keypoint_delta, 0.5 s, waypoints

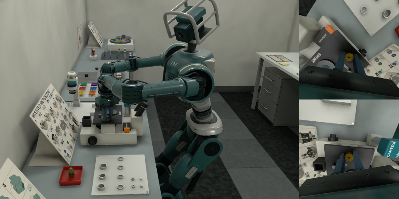R -211 689 1536, -1 100 -1, 92 1 40, 24. L -197 688 1367, 0 100 0, -78 0 -63, 24. Base. Camera 847, 1 39 92, 100 -3 0

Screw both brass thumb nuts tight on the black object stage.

R501500501489500488511500512 L500500499495501487510499515 B500500500
